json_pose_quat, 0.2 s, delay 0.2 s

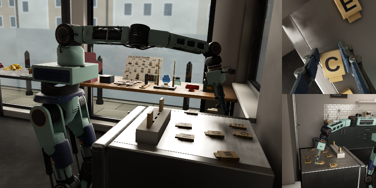R 773 112 906, 27 -8 -96, -29 -96 0, 45. Base. Camera 700 -1046 1205, -27 94 -22, 96 28 4
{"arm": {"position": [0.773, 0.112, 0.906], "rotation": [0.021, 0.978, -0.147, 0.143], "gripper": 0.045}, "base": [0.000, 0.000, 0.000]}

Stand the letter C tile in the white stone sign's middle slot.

{"arm": {"position": [0.737, 0.081, 0.938], "rotation": [0.018, 0.960, -0.130, 0.247], "gripper": 0.035}}
